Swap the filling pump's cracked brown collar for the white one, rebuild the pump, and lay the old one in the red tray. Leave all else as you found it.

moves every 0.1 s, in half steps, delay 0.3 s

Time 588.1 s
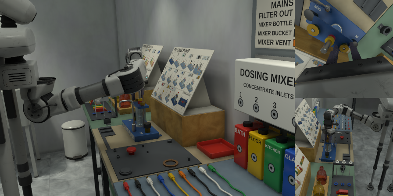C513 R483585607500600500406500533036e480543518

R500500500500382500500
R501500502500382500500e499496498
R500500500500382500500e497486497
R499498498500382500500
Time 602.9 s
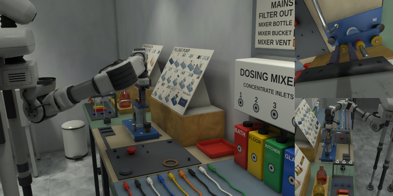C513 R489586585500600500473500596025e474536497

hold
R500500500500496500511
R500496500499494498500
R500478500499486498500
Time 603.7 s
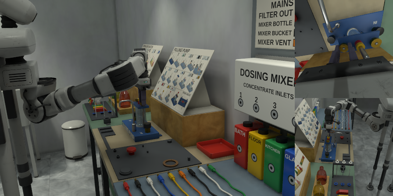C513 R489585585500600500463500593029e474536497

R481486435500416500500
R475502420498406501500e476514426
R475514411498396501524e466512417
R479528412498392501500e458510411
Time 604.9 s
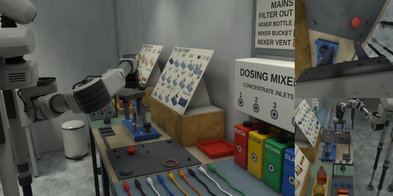C513 R480590542500600500437500422060e455544458

R495562451500418500500e451520464
R496552470500440500500
R498542488500462500500
R501524496500482500500
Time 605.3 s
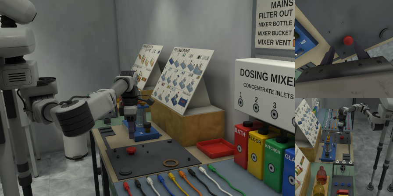C513 R478605527500600500507500400060e444557446

R500508500
hold
R500500500
hold
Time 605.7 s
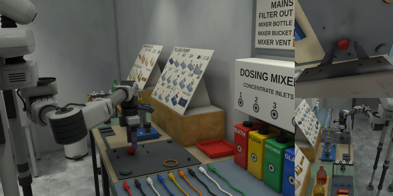C513 R478612524500600500531500405060e439561443

hold
hold
R496512499498502501490
R494524500
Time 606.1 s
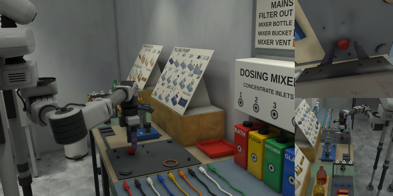C513 R477612524500600500531500405060e439561443

R496530499500502500500
R497528499
R498518501
R500508500500500500460
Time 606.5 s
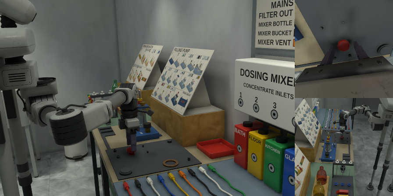C513 R477616524500600500530500405060e440562443

R500502500500500500460
R500502500500500500461
hold
hold
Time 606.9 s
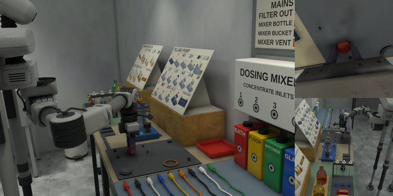C513 R476619524500600500530500405038e439564442

R500480500
R500454500
R501424502
R501404510
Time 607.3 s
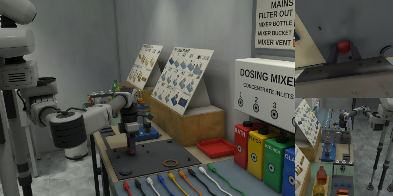C513 R476619524500600500530500405038e439564442

R503394526
R505394543e526406537
R507400561e533398552
R509404573e544418563
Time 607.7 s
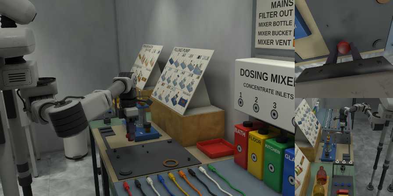C513 R477601526500600500530500405038e440556443

R511410579e548436570
R511412579e552452575
R511414583e550458580
R511420590
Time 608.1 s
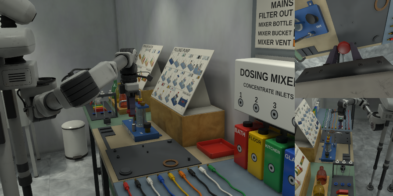C513 R478579539500600500530500405038e448538454

R511432596
R514444603
R514460610
R515472614e537486608
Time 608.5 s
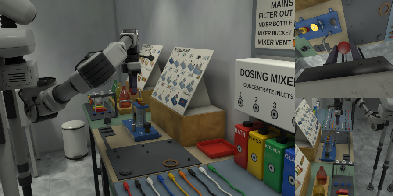C513 R481561558500600500530500405038e458527471

R514486610
R514496599
R511500572
R508500546
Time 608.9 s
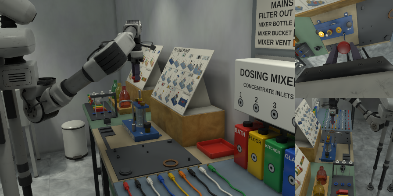C513 R484553582499600499530500405038e466520495

R504500522
R501502508502500499500
hold
R501500497
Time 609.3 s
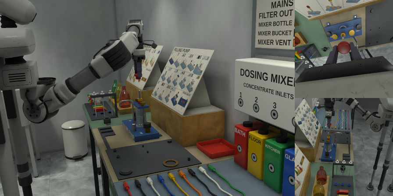C513 R486553596499600499530500405038e469519511

hold
hold
hold
R500522500
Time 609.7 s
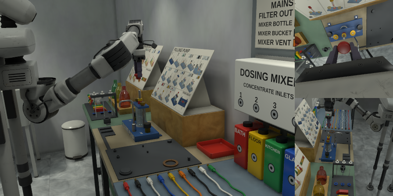C513 R486553596500600500530500405038e469520511

R502544499
R502558499
R502558499
R500546500
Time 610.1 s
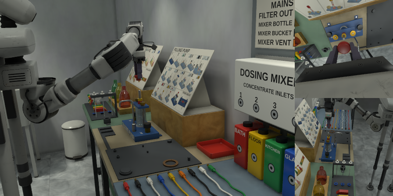C513 R486556596500600500530500405038e470520511

R500530500
R500522500
R499520498
R502518499
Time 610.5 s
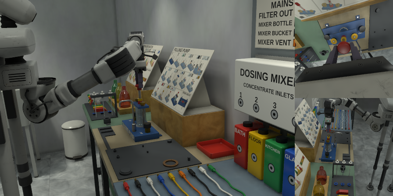C513 R486567596500600500530500405038e472525509

R502516499
R502522499
R502528499
hold
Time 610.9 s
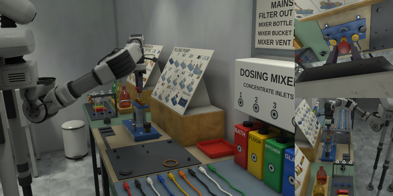C513 R486570596500600501530501405038e473527508

hold
R502520499
R502512499
R502506499
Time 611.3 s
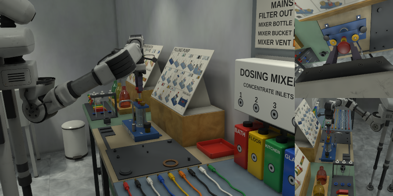C513 R486570596500600501530501405038e473527508

R502502499
hold
hold
hold
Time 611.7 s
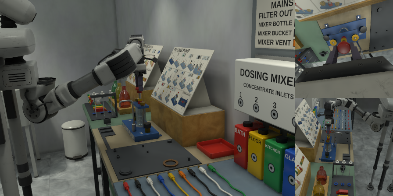C513 R486570596500600501530501405038e473527508

R500502500498500501513
hold
hold
R499502498499500498500
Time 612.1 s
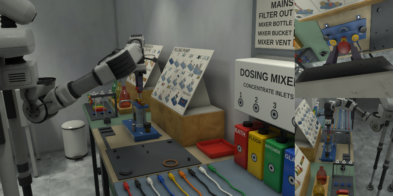C513 R486570596500600500530501405038e473527508

R500500500
hold
R501488497
R502468495e491480499
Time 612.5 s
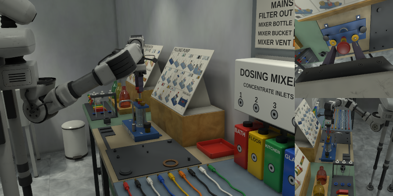C513 R486570596500600500530500405051e473527508

R506456481500500500526
R510460462
R519474440
R525488421
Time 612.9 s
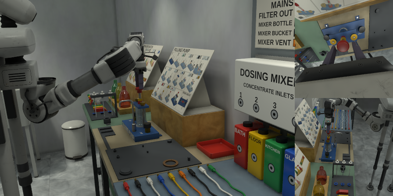C513 R487566595500600500530500405051e472525508

R528502407
R532514395
R535528390e474526409
R531540391e471530413
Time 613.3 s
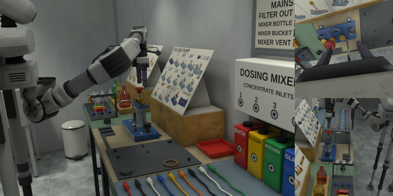C513 R491561581500600500530500405077e470524498

R529552396e473538418
R528562401e472544423
R529568403e470550428
R527570403e466548434
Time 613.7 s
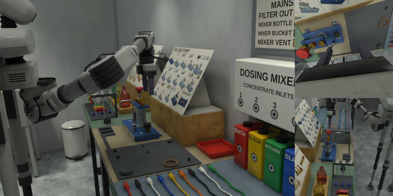C513 R498568557500600500530500405077e464530479

R527570403
R528568405
R528568405
R527568403
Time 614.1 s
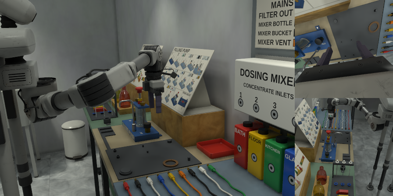C513 R503583536500600500530500405077e458540463

R526566406
R525564410
R522560420
R518556438
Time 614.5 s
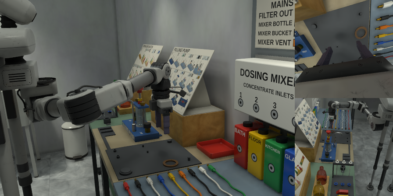C513 R509598515500600500530500405077e449550451

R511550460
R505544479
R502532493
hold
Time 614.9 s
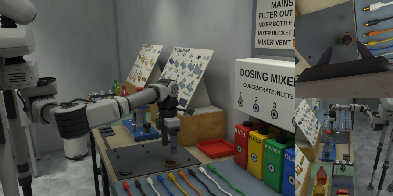C513 R513611499500600500530500405077e443558445

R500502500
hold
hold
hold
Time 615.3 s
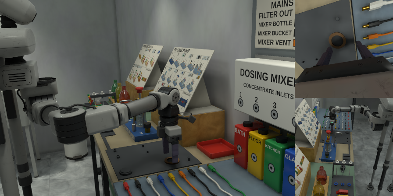C513 R514616498500600500530500405077e442562444

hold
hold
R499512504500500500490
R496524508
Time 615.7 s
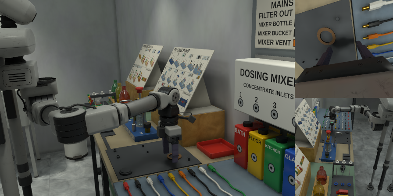C513 R514616498500600500530500405077e442562444

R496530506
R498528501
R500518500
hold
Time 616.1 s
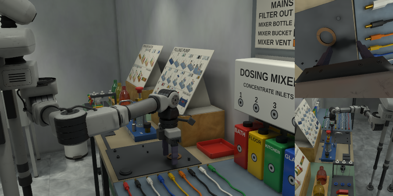C513 R513619499500600500530500405077e442563444

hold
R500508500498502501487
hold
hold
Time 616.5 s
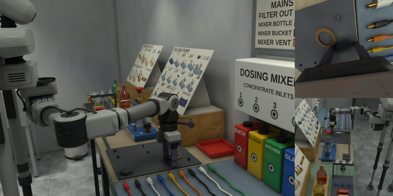C513 R513621499500600501530501405066e441565444

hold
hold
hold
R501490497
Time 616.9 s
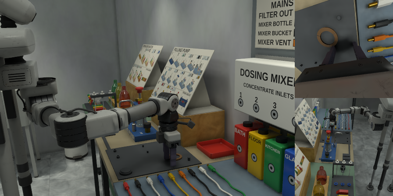C513 R513621499500600501530501405054e442565444

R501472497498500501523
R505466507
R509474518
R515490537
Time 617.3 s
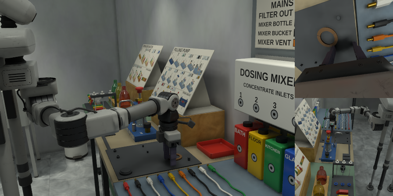C513 R513620499500600501529501404053e442564444

R522498549
R521502548
R516502539
R508502523
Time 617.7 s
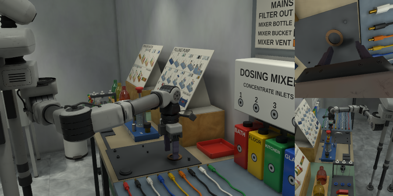C513 R516616505500600500530500405076e445561446

hold
hold
hold
hold
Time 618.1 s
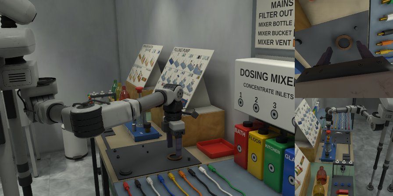C513 R519616511500600500530500404077e451561451

hold
hold
R502514499500500500490
R502528499
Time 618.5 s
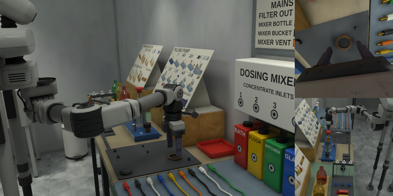C513 R519616511500600500530500404077e451561451

R502530499
R500524500
R500514500
R499506498
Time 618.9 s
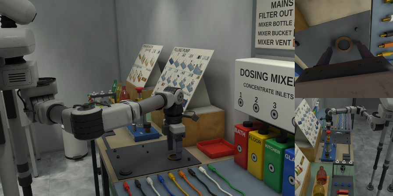C513 R519620511500600500530500404071e451562451

hold
R500500500
R501500502500500500486
hold
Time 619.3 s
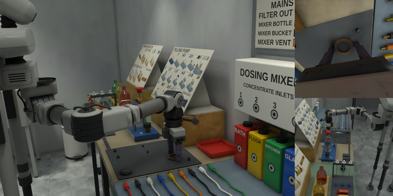C513 R519622511500600500530500404067e451564451

hold
hold
hold
hold
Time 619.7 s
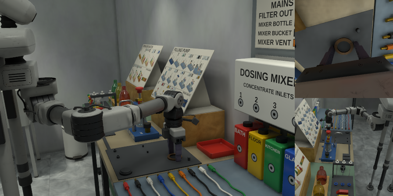C513 R519622511500600500530500404058e451564451

R500500500500500500494
hold
hold
R500486500
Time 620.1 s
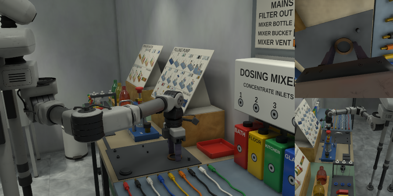C513 R519622511500600500530500404057e451564451

R500470500
R503452501
R511440502
R530432506500502500500
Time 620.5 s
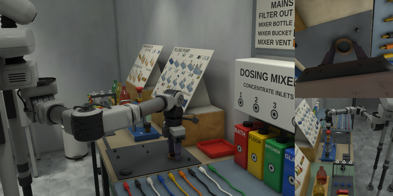C513 R519620511500600500530500404057e451564451

R547436513500504500500
R566454519500504500500
R581472520499504498500
R595480523499506498500
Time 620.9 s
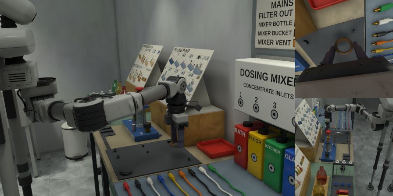C513 R523607512500600500528500404057e453557454

R602484525499508498500
R598488524499508498500
R588490521499506498500
R567492514499504496500
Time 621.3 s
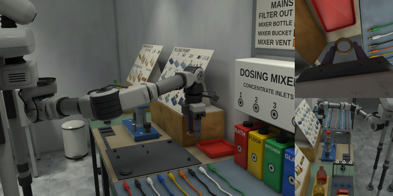C513 R542601517499600500525501403057e464553467

R541494509
R520498503499502498500
hold
hold
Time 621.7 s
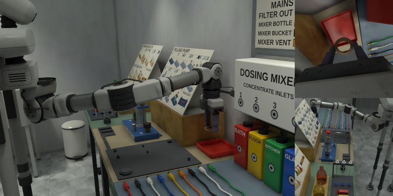C513 R558599521499600500521500402057e475552486

hold
hold
hold
hold
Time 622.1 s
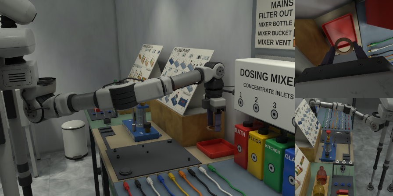C513 R559599521500600500520500402057e476552489

R500524500
R499548503
R499568503
R501576502
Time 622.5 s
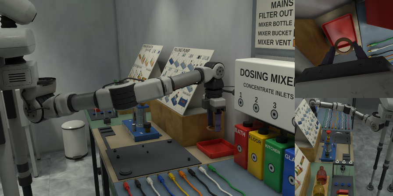C513 R559599521500600500520500402057e476552489

R500574500
R500564500
R500542500
R500522500
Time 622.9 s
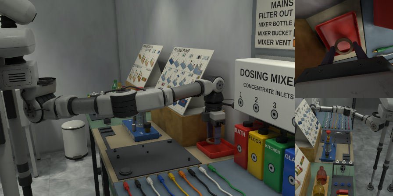C513 R559615521500600500520500402057e476558487

R500510500
hold
hold
hold
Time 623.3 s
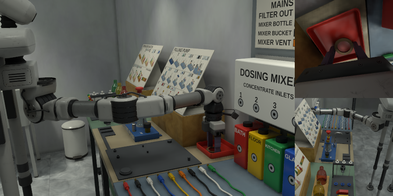C513 R559623521500600500520500402057e476563486

R500500500500500500510
hold
hold
hold
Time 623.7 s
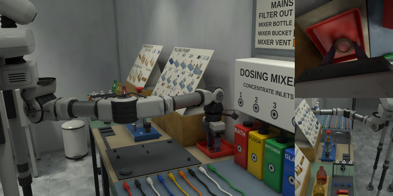C513 R559623521500600500520500402057e476564486

hold
hold
R500488500
R500468500
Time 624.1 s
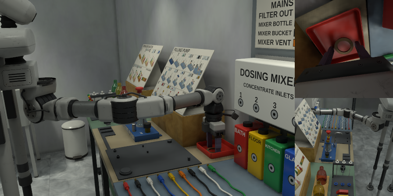C513 R559623521500600500520500402067e476564486

R498442501
R494420500
R482408496500500500540
R464406489500500500540
